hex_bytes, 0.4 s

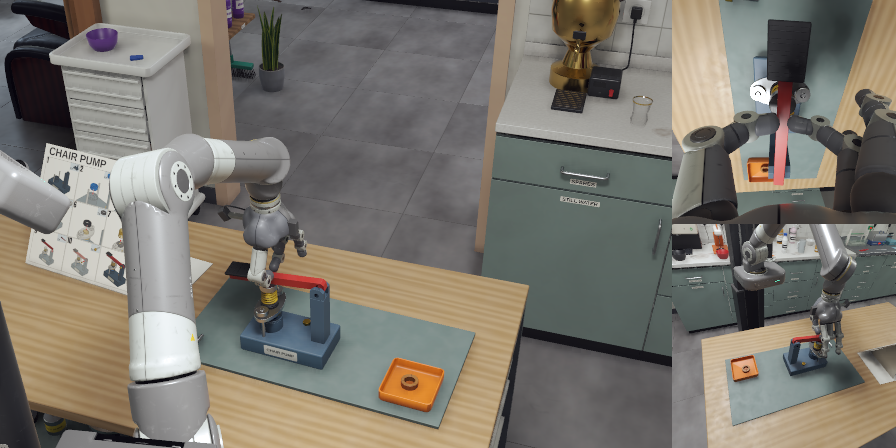R -141 1097 1468, 1 100 7, 34 -7 94, 8, tips 0 -17 158, 30 95 176, 0 14 160, -30 94 176. Camera 1285, 0 55 83, 100 1 0

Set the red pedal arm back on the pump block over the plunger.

8017F48B37F98037F6FFF800800800800800800800800800800800800
